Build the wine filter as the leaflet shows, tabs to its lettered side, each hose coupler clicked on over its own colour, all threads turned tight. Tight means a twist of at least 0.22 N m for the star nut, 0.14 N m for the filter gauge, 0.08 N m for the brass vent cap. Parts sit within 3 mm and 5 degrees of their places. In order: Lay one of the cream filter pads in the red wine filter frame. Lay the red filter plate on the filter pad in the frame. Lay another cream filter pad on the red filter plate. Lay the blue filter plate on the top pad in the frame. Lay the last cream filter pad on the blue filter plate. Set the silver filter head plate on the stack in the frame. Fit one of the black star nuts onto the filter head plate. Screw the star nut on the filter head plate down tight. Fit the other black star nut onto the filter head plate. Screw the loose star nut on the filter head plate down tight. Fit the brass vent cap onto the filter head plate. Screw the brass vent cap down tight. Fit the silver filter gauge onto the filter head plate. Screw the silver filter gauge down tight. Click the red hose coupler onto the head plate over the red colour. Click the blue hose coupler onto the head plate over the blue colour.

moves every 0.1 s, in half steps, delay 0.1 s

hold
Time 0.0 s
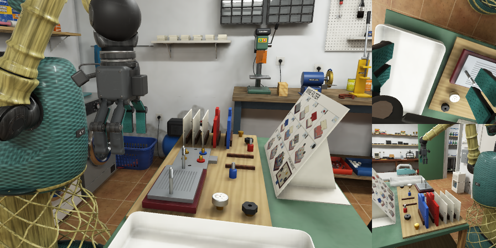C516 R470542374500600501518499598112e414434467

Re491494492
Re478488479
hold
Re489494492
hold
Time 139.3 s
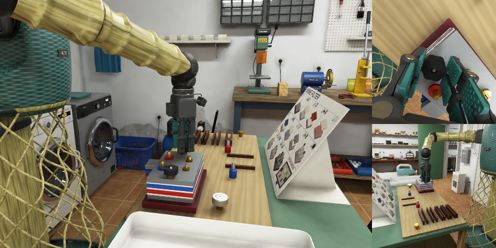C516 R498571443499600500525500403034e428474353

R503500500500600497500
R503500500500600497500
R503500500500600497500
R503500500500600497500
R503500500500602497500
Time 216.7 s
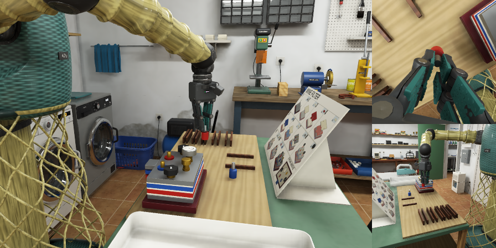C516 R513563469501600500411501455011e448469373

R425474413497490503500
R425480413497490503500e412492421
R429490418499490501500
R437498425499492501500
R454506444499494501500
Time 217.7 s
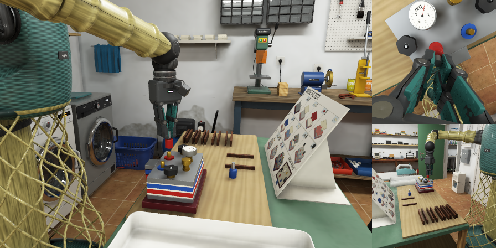C516 R486558437500600500417500444011e416466345

R499510504
R499520504
R499522504
R499518501
R500516500
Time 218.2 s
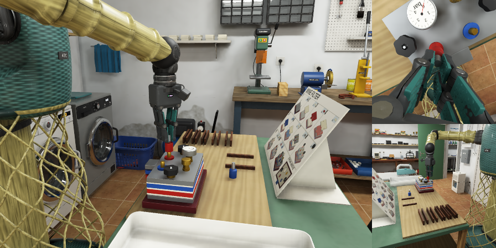C516 R486562438500600500417500445011e417467345

R500516500
R499516501
R499516501
R500514503
R500518503
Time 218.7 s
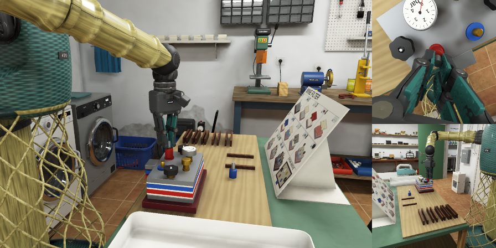C516 R486565438500600500417500445011e418469346

R501524501
R500528500
R500528500
hold
R500520500
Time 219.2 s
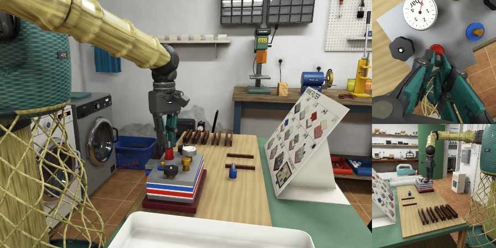C516 R486566438501600499417500445010e419469346

R500510500
R499502501
R499494501
R500492503
hold
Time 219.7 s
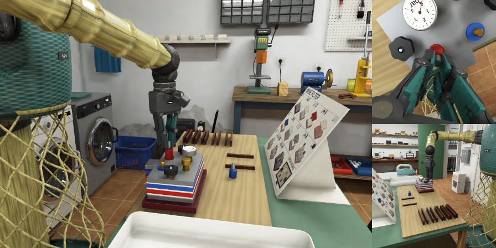C516 R486566438500600500417500445011e418469346

hold
R500492503499500499517
hold
R499496501
hold
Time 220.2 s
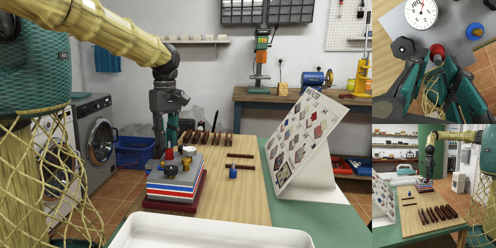C516 R486565438500600500417500445028e418468346

R500490500
R500470500
R516460504500492500500
R541466509500480500500
R570486514499470501503
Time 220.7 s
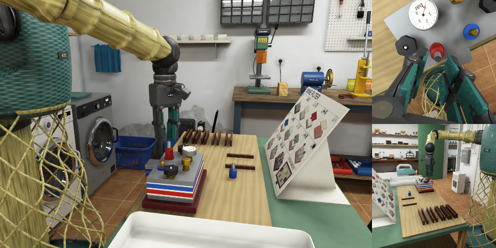C516 R487559438501600500418500443028e418466346

R594510516499462501500e559508540
R602528518500456500505
R601538517500454500500
R598544517500454500500
R596550518500456500500
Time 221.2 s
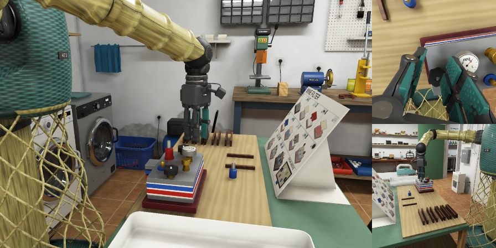C516 R511562442499600500444499417033e434467357

R589554517500458497500e553540551
R577556513500460497500
R554552508500470497500
R530542504500482497500
R511528503
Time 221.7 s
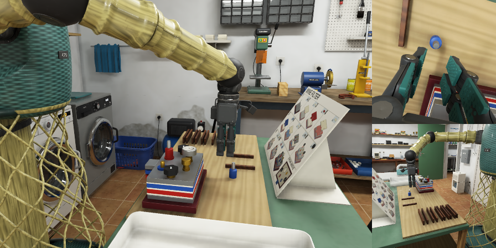C516 R533576446499600500477500403033e448476372

hold
R500502500
hold
hold
R499510501
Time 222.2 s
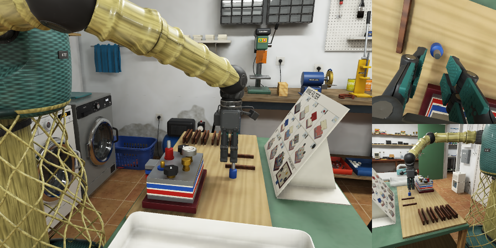C516 R534580446500600500480500402033e449478373

R499520501
R500526500
R500526500
R500524500
R500520500
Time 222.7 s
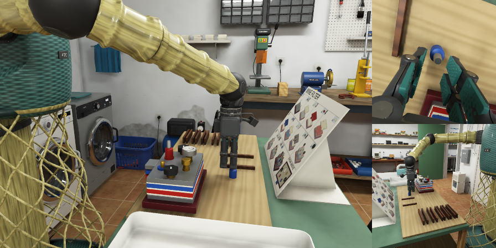C516 R534586446500600500480500402033e449481374

hold
hold
R500500500500500500466
hold
hold
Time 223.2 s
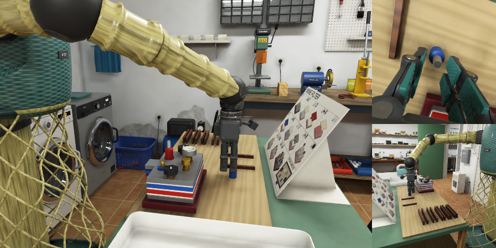C516 R534588446500600500480500402025e449482374

hold
hold
hold
R499478501500498500500
R494452500500496500500
R481428490500486500500
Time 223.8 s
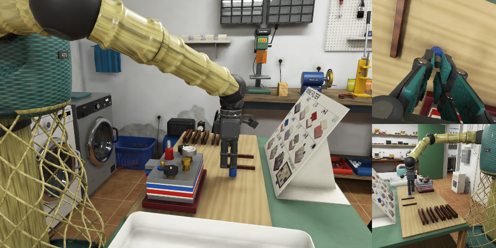C516 R534585446500600500481500402010e449481374

R464416479499476501500
R446414470499470501500e451458447
R434418464500466503500e441466440
R424428457500466503500
R420436453500466503500
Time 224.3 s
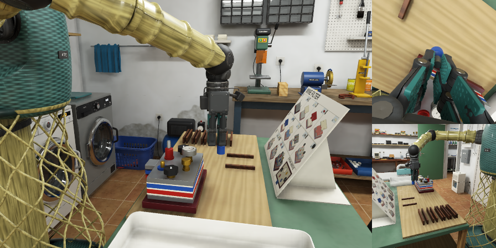C516 R523566440501600500503500400010e439470362

R412450450500466503500
R409458448500466503500
R406474445499464501500
R403492445499466501500e403504442
R410512449500468503500e413518452
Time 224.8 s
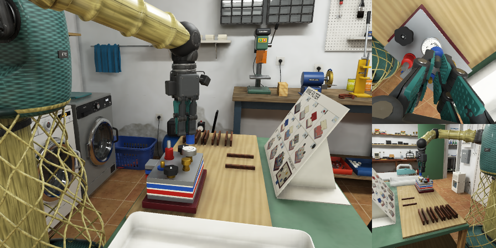C516 R497552424501600500538499407010e416463345

R423526456500472503500
R447526468500478503500
R464526482499486501500
R483514492499492501500
hold
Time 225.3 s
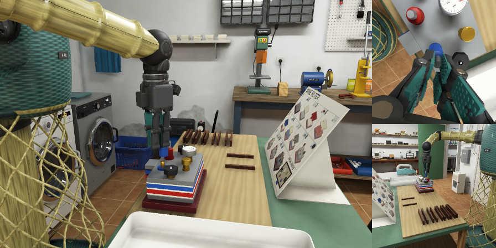C516 R482558415500600500556500417010e398467335

R500500500
hold
R500502503
R500508503
R499516501
R500520500
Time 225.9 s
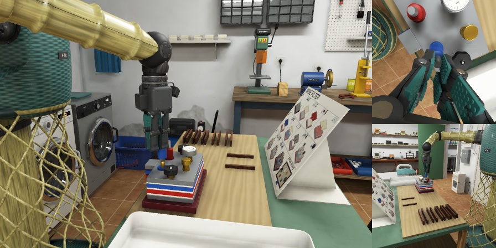C516 R481560415500600500556500417010e398468335

R500518500
R500516500
R499516501
R500516503
R500516503
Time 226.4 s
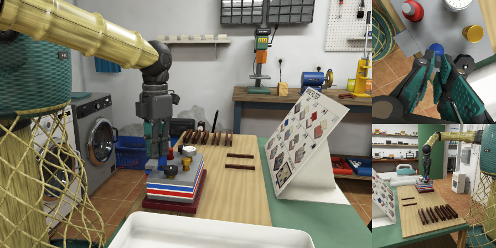C516 R481565415500600500556500417010e399469335

R500514503
R499518501
R499524501
R499528501
R499526501
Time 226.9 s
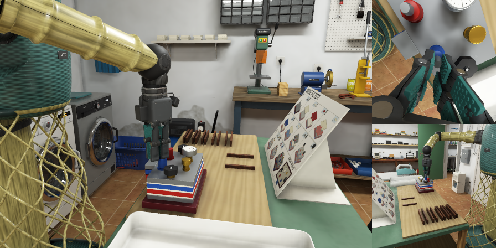C516 R482566415501600500556499417011e399470335

hold
R499518501
R499508501
R499500501
R499492501
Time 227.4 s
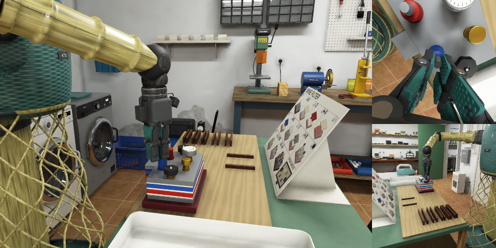C516 R482566415502600500556499417011e399470335

R500490503
hold
R499490504
hold
R499490504499500499517
Re494506497
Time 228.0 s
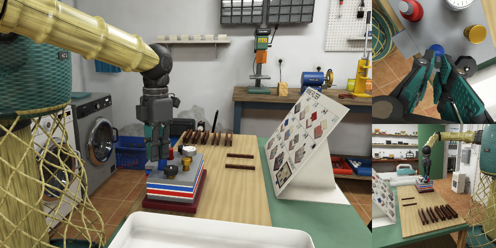C516 R482566415499600500556500417011e400469336

hold
hold
R501496499
R500482500
R496458504500500500526
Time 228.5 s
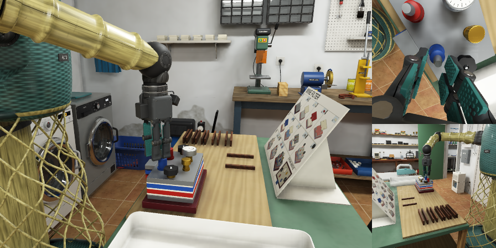C516 R481565415500600499556499417028e399470335

R487440513
R478432523500500500540
R461436540500500500530
R449448556500500500531
R442458563
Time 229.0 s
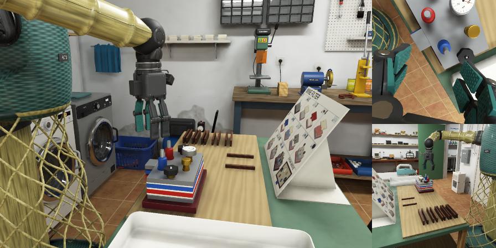C516 R477550420501600500556499417081e396464334

R446464562500500503519e511490503
R457476547e511494503
R471486533
R486496517500500500500
R496496507
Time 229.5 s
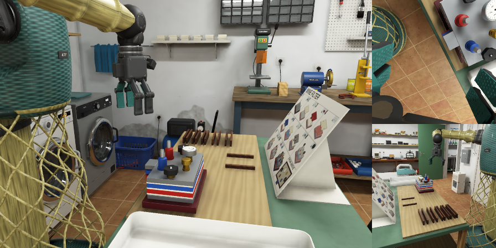C516 R464542433500600499556500417112e397461335

hold
hold
R500500500
hold
hold
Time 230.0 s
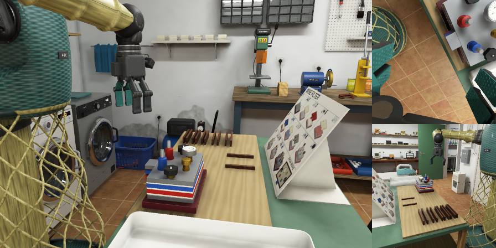C516 R463541434500600499556499417112e398461336

hold
hold
hold
hold
hold
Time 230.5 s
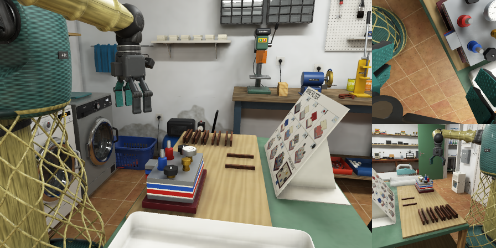C516 R463541434500600499556500417112e398461335

done
